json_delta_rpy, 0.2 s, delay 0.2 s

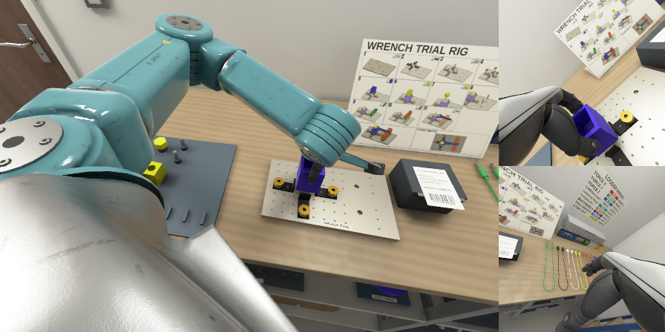R 537 -279 344, 0 1 -100, 100 0 0, 96, tips 15 -12 123, 21 106 124, 4 106 125. L 439 225 113, 3 1 -100, -79 -61 -4, 53, tips 15 -12 124, 24 -80 126, 6 -80 125. Base. Head 50 50. Camera 105 59 518, 42 49 -76, 76 -65 0

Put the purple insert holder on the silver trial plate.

{"left": {"position": {"x": 0.0, "y": 0.2, "z": -3.5}, "grip": 0.39}}
